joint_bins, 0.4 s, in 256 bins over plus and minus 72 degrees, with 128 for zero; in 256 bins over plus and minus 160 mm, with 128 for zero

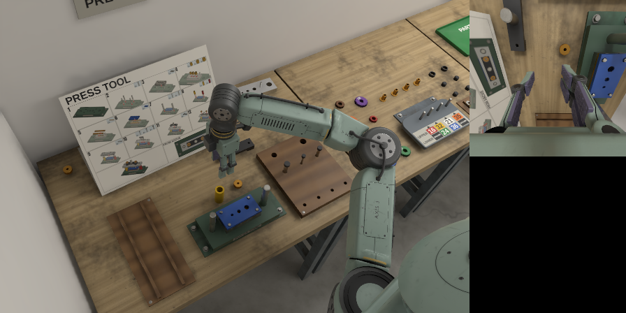R joints 56 111 -82 94 111 -95 -40, 734 -47 957, 0 0 -100, -99 16 0, 49. Torso joints 604. Base. Camera 250 397 1931, 40 -41 -82, -65 -76 6

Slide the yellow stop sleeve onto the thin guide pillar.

130 126 136 143 129 126 143 115 128 128 128 128
